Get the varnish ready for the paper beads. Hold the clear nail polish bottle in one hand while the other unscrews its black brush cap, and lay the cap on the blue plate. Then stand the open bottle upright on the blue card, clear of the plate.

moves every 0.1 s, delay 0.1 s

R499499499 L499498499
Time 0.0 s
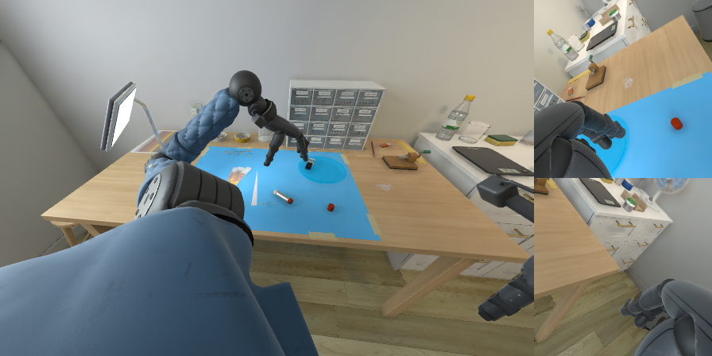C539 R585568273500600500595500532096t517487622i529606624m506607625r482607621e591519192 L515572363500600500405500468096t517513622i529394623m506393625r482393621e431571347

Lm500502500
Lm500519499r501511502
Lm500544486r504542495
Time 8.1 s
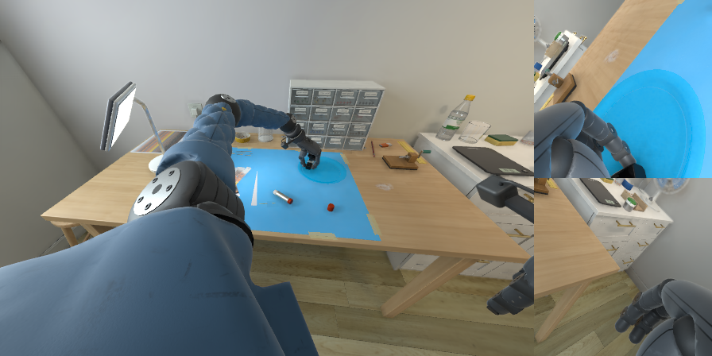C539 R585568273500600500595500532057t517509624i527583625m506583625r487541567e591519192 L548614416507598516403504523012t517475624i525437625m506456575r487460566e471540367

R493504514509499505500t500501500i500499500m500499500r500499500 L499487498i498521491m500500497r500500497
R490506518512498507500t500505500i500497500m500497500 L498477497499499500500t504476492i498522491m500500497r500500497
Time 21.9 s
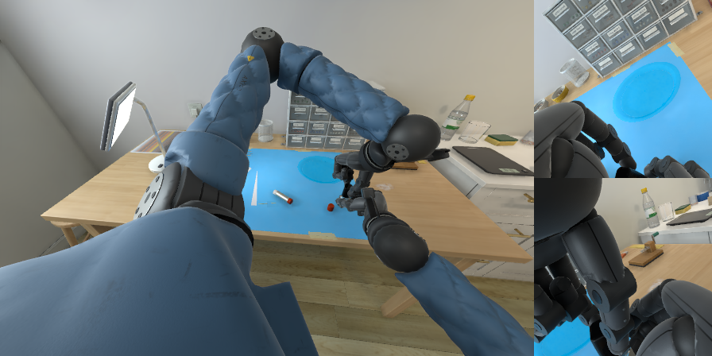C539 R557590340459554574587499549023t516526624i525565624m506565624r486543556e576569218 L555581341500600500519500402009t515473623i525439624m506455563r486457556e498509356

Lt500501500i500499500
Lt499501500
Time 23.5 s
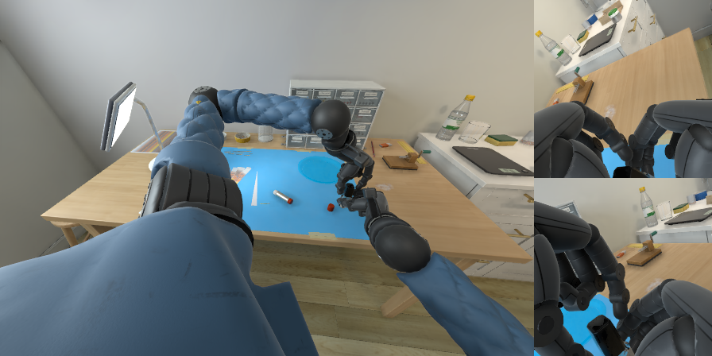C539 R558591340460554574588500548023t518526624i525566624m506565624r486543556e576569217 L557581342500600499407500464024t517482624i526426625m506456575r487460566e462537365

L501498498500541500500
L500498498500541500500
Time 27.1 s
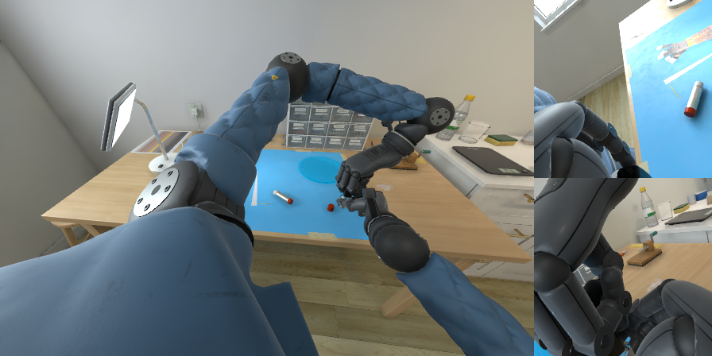C539 R557591340459554574588500548023t517526624i525566624m506565624r486543556e576569217 L556581340500600500598500520008t517472624i525438625m506456575r487460567e510518356

L500498499500475500500i500505500
L500498499500467500500t501492498i500505498r500500499
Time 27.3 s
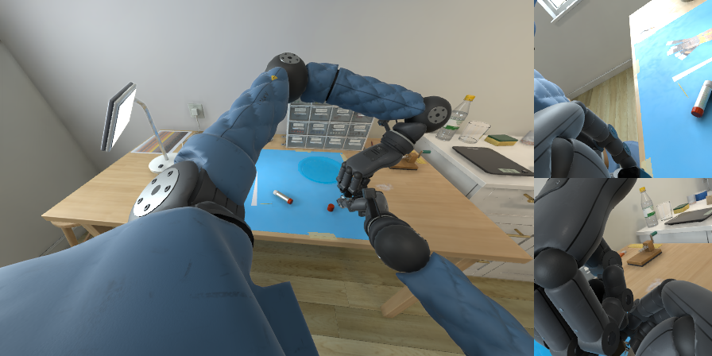C539 R557591340460554574588500548023t517526624i525566624m506565624r486543556e576569217 L556581340500600500595500531009t517473624i525439625m506456575r487460567e509518356

L501498500500461500500t501485496i499510496m500500497r500500497
L501498500500456500500t502481495i499513494
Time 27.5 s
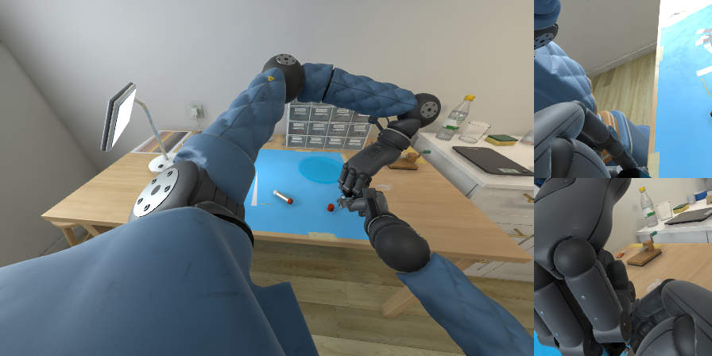C539 R557591340459554574588500548023t517526624i525566624m506565624r486543556e576569217 L557581340500600500585500553008t517473624i525441625m506456575r487460567e507519357

L501498500500454499500i499514494m500500497r500500497
L500498500501454500500t504482495i499516494m500500497r500500497
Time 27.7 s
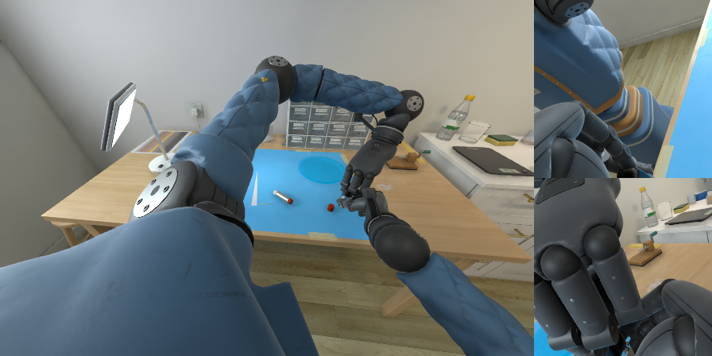C539 R557591340459554574588500548023t517526624i525566624m506565624r486543556e576569217 L557581340500600500563500578006t515471623i525441624m506456572r487460564e502520359

L500498500500454500500m500500497r500500497
L500498500500453500500m500500497r500500497
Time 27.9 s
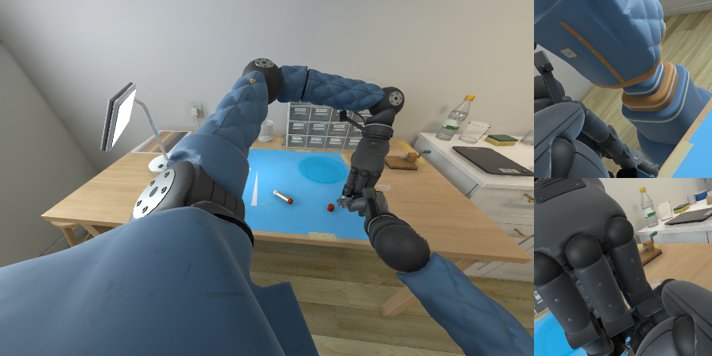C539 R557591340459554574588500548023t517526624i525566624m506565624r486543556e576569217 L558581340500600500532500595005t515470623i525441624m506456571r487460563e495521362

L499498501500453500500i499516493m500500497r500500497
L498498501500454500500
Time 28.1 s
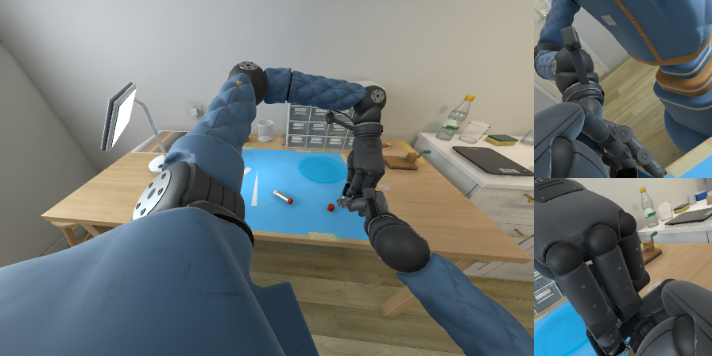C539 R557591340459554574588500548023t517526624i525566624m506565624r486543556e576569217 L558581340500600500497500600005t515470623i525441624m506456569r487460561e486523364

L498498500501455499500m500500497r500499497
L498498500501455500500
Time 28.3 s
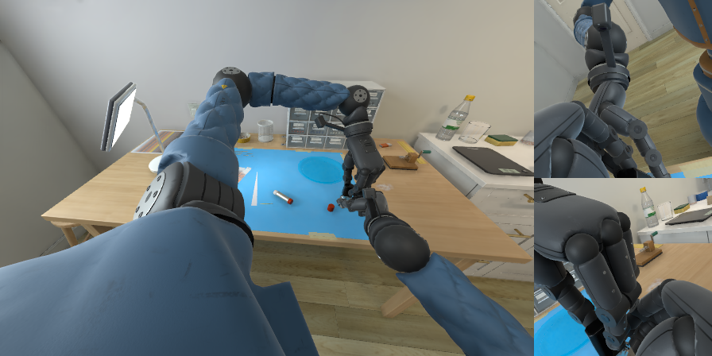C539 R557591340459554574588500548023t517526624i525566624m506565624r486543556e576569217 L558581341499600500462500593005t515470623i525441624m506456567r487460559e477526365

L498498500500457500500m500500497
L498498500501459500500
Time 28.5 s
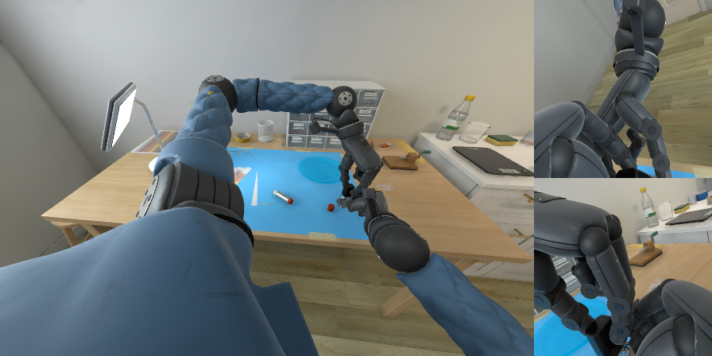C539 R557591340459554574588500548023t516526624i525566624m506565624r486543556e576569217 L558581341500600500433500575005t515470623i525441624m506456566r487459558e468531366

L497498499501460500500t506482495m500499498r500499499
L497498499501460500500
